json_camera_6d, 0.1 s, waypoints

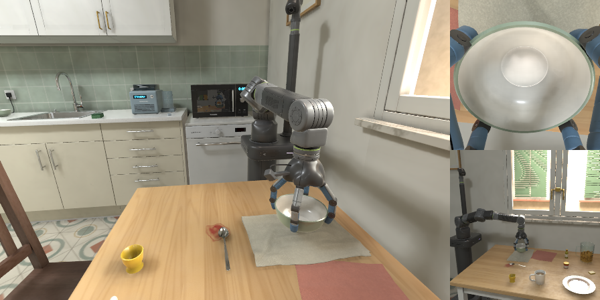R 197 160 556, 2 95 30, 49 -27 83, 118, tips 0 -70 147, 65 -1 146, 1 64 147, -65 -1 146. Camera 401, -2 -95 -30
{"arm": {"position": [0.197, 0.160, 0.556], "rotation": [-0.870, -0.135, 0.474, 0.492, -0.272, 0.827], "gripper": 0.118, "thumb": [0.000, -0.070, 0.147], "index": [0.065, -0.001, 0.146], "middle": [0.001, 0.064, 0.147], "ring": [-0.065, -0.001, 0.146]}}

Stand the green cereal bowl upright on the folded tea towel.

{"arm": {"position": [0.200, 0.187, 0.564], "rotation": [-0.870, -0.136, 0.473, 0.492, -0.275, 0.826], "gripper": 0.103, "thumb": [0.000, -0.063, 0.148], "index": [0.051, -0.004, 0.146], "middle": [0.000, 0.051, 0.147], "ring": [-0.052, -0.003, 0.146]}}
